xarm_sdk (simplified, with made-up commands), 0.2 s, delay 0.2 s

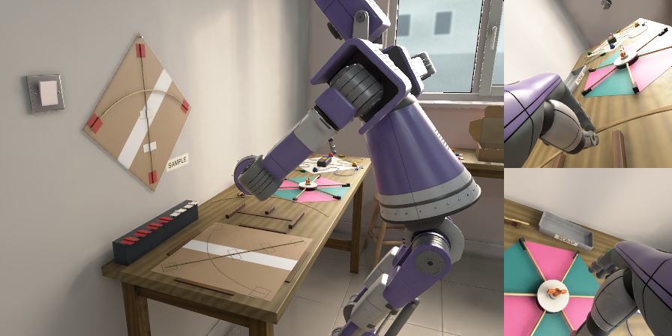R 336 -484 195, 0 0 -100, 89 -45 0, 96, tips 15 -12 123, 21 106 124, 4 106 125, -13 107 122. L 457 -160 71, 6 -33 -94, -31 89 -33, 0, tips 15 -40 124, 16 -54 126, 6 -45 65, -11 -42 57. Base. Camera -157 1078 561, 46 -85 -27, -88 -47 -2
right.set_servo_cartesian([335.5, -484.4, 194.6, 179.8, -0.1, 63.4])
right.set_gripper_position(850)
right.move_thumb(14.9, -12.0, 123.1)
right.move_index(21.1, 105.7, 124.2)
right.move_middle(4.0, 106.4, 125.3)
right.move_ring(-12.5, 106.7, 121.6)
left.set_servo_cartesian([456.8, -160.1, 70.7, -160.4, -2.7, -161.8])
left.set_gripper_position(0)
left.move_thumb(14.8, -39.6, 124.4)
left.move_index(16.2, -53.8, 126.1)
left.move_middle(6.3, -44.5, 64.7)
left.move_ring(-10.6, -42.1, 57.0)
base.move(0.0, 0.0, 0.0)

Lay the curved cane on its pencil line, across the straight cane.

right.set_servo_cartesian([335.5, -484.4, 194.7, 179.8, 0.0, 63.4])
right.move_index(21.1, 105.6, 124.3)
right.move_ring(-12.6, 106.7, 121.6)
left.set_servo_cartesian([451.8, -104.6, 74.0, -160.9, -4.0, -144.2])
left.move_thumb(15.8, -48.6, 121.4)
left.move_index(18.1, -43.7, 122.5)
left.move_middle(6.3, -44.5, 64.6)
left.move_ring(-10.7, -42.1, 56.9)
base.move(-0.2, -0.2, 0.0)
